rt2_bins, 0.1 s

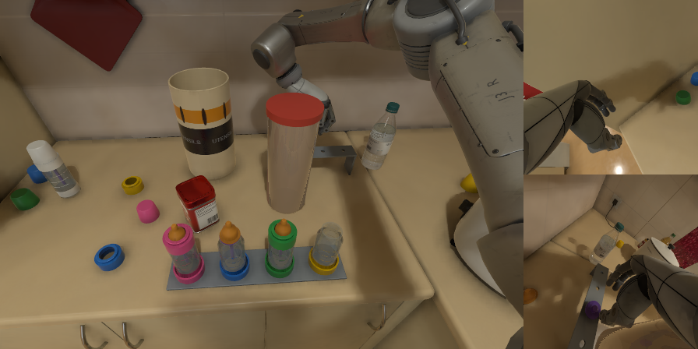R 705 -283 166, -1 0 -100, -33 -94 0, 48, tips 13 18 134, 26 83 135, 6 82 135, -11 43 71. L 509 502 282, 0 0 -100, -26 -97 0, 46, tips 13 -19 134, 26 -81 135, 7 -81 135, -11 -44 71. Base. Head -13 42. Camera 138 -16 545, 72 -17 -67, -22 -97 0

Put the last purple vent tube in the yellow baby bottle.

0 128 130 123 128 128 128 136 128 128 128 128 128 128 128 128 128 128 128 128 128 128 128 128 128 128 142 128 128 128 128 128 128 128 128 128 128 128 128 128 128 128 128 128
